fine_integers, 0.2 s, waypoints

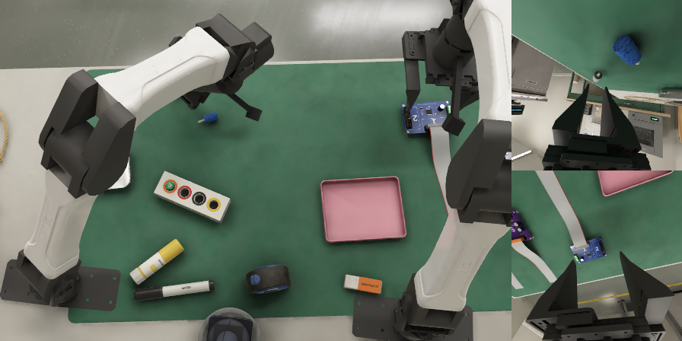R 398 -296 118, -6 3 -100, -7 100 4, 75. L 428 135 40, 31 66 -68, -90 43 0, 26. Camera 13 -46 946, 29 3 -96, 10 -100 -1
39826,-29605,11819,1104,-30816,-525,7500,42841,13499,3977,-12830,20184,5520,2559

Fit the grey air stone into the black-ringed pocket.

39823,-29601,11817,1106,-30815,-525,7500,42769,13592,3452,-12813,20172,5549,1659
